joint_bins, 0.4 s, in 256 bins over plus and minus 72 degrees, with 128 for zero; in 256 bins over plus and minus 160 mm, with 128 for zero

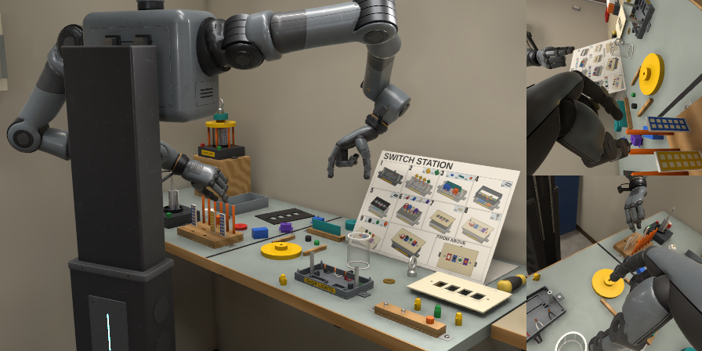R joints 52 99 -78 106 135 -70 -83, 352 -394 243, -31 -5 -95, 0 100 -5, 53, tips 17 -1 124, 28 94 125, 6 44 75, -13 40 66. L joints -9 44 -57 126 19 -22 -53, 347 -6 141, 62 -26 -74, 18 97 -18, 14, tips 17 -25 124, 25 -68 125, 6 -44 75, -13 -40 67. Torso joints 894. Base. Camera -1152 -834 581, 89 41 -21, 42 -91 -1

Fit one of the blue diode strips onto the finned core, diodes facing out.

128 128 128 128 128 128 128 142 128 128 128 128 128 128 128 128 128 128 128 128 124 124 127 126 122 131 125 39 128 128 128 128 128 128 128 128 128 128 128 128 128 128 128 128
